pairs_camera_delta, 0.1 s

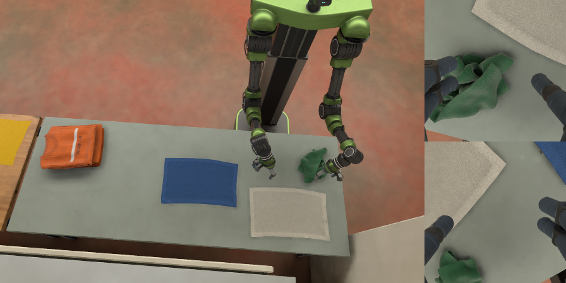R 284 166 1645, -3 53 85, -71 -61 35, 89, tips 0 -54 145, 12 52 147, -12 52 146. L 638 194 1675, -2 49 87, -97 21 -14, 77, tips 0 48 146, 12 -47 147, -12 -47 147. Base. Camera 2599, 2 -40 -91

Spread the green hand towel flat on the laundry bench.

R: position x=+0 y=+0 z=+0 rotation rx=-0.1 ry=+0.0 rz=+0.0 grip=+1 thumb thumb_x=+0 thumb_y=+0 thumb_z=+0 index index_x=+0 index_y=+0 index_z=+0 middle middle_x=+0 middle_y=+0 middle_z=+0 | L: position x=-6 y=-1 z=+38 rotation rx=+1.9 ry=+1.6 rz=+2.6 grip=-12 thumb thumb_x=+0 thumb_y=-5 thumb_z=+0 index index_x=+0 index_y=+4 index_z=+0 middle middle_x=+0 middle_y=+6 middle_z=+0 | base forward=+0 left=+0 turn_left=+0.0
